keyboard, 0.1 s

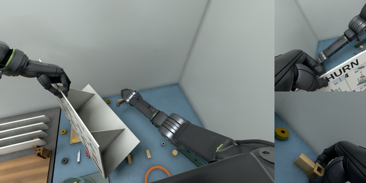R -84 717 500, -6 99 13, -36 -14 92, 18, tips 13 23 104, 20 53 105, 5 54 105, -8 34 54, -18 33 49. L -226 312 237, 11 96 -25, -72 -9 -69, 0, tips 12 -33 105, 20 -44 105, 5 -44 104, -8 -36 47, -18 -35 42. Base. Camera 738, 0 79 62, 100 0 0

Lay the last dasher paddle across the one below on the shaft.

R> r2 x15 index 0 -2 0 little 1 1 -2
